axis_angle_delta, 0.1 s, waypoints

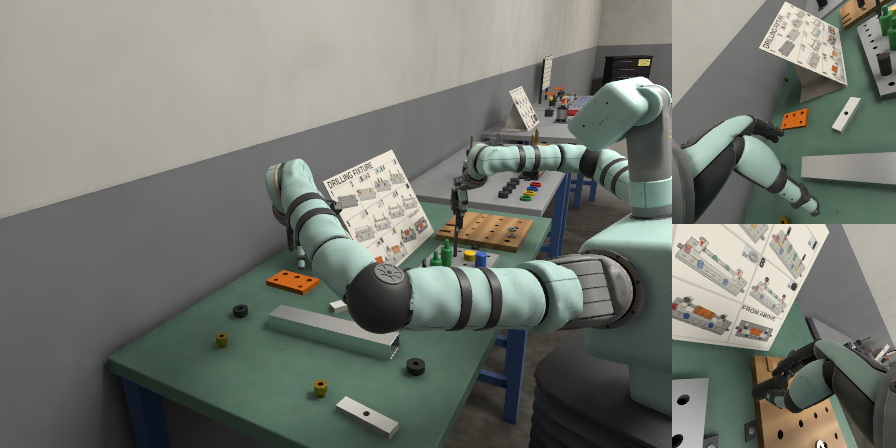R 629 -238 113, 0 0 -100, 89 -45 0, 15, tips 13 24 104, 21 51 105, 6 52 105. L 570 392 194, 0 0 -100, -87 50 0, 81, tips 13 10 103, 18 -89 104, 3 -90 105. Base. Camera -171 914 589, 72 -61 -34, -66 -75 -4

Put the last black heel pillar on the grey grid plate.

right position: -2.2 6.9 -0.1; rotation: 0.08 0.67 0.73 0.6; gripper: 0.1; thumb: 0.1 1.4 -0.4; index: -0.1 -0.7 -0.2; middle: -0.1 -0.7 -0.3
left position: 0.0 0.0 0.0; rotation: -0.16 0.02 0.99 0.8
